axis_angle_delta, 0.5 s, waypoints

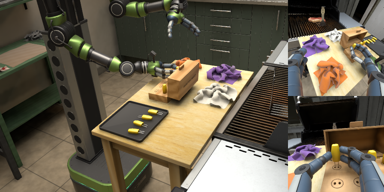R 597 -44 72, 100 0 -1, 0 -100 2, 15, tips 0 -17 145, 12 16 146, -12 15 146. L 546 142 177, 67 -55 -50, -58 -81 12, 126, tips 0 75 145, 12 -74 147, -12 -74 147. Base. Camera 1203 -1117 687, -52 69 -51, 83 54 -11

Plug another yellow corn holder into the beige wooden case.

right position: 0.0 0.0 -0.6; gripper: 0.1; thumb: 0.0 1.0 -0.4; index: 0.0 -0.8 -0.3; middle: 0.0 -0.8 -0.3
left position: 0.0 0.0 0.0; rotation: 0.53 0.85 0.01 0.1
base: 0.0 0.0 0.0
